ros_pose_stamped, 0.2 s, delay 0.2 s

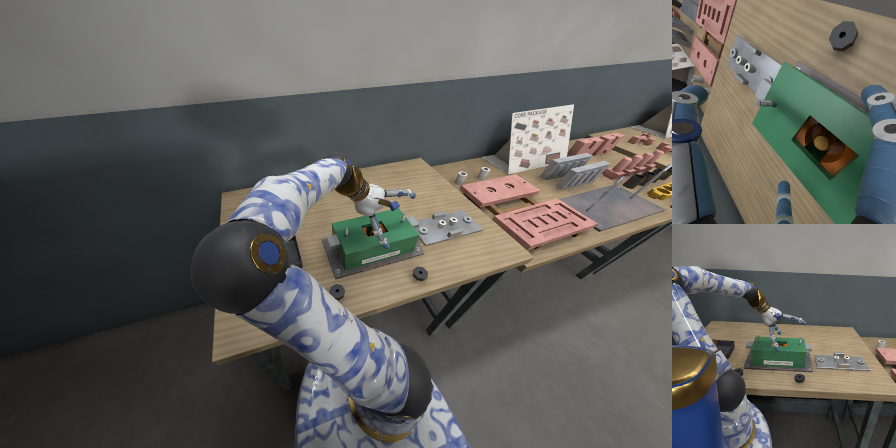R 434 -168 139, 0 -65 -76, 1 76 -65, 142, tips 0 -93 140, 81 47 140, -81 47 140. Base. Head -18 46. Camera 16 128 605, 67 -21 -72, -31 -95 0
pose: {position: {x: 0.4336, y: -0.1681, z: 0.1387}, orientation: {x: 0.003, y: 0.939, z: -0.344, w: 0.000}}
gripper: {position: 0.1421}
thumb: {thumb_x: 0.0000, thumb_y: -0.0930, thumb_z: 0.1399}
index: {index_x: 0.0812, index_y: 0.0471, index_z: 0.1398}
middle: {middle_x: -0.0810, middle_y: 0.0469, middle_z: 0.1397}
base: {forward: 0.0000, left: 0.0000, turn_left: 0.000}
head: {pan: -0.310, tilt: 0.798}

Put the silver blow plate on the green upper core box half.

pose: {position: {x: 0.4366, y: -0.2734, z: 0.1422}, orientation: {x: 0.004, y: 0.962, z: -0.274, w: 0.000}}
thumb: {thumb_x: 0.0000, thumb_y: -0.0928, thumb_z: 0.1395}
index: {index_x: 0.0809, index_y: 0.0471, index_z: 0.1400}
middle: {middle_x: -0.0812, middle_y: 0.0467, middle_z: 0.1398}
base: {forward: 0.0002, left: 0.0000, turn_left: 0.000}
